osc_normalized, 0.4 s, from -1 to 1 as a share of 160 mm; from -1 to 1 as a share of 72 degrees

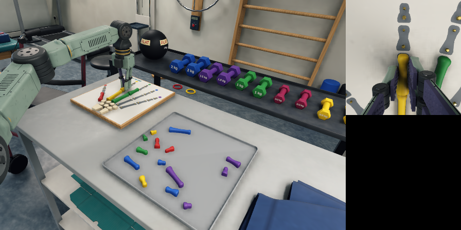R 849 240 43, 0 0 -100, 23 -97 0, 14. Base. Camera 212 -480 511, 68 47 -55, 59 -80 5

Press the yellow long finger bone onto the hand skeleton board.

[0.000, 0.000, -0.035, 0.000, 0.000, 0.000, 0.99, 0.000, 0.000, 0.000]
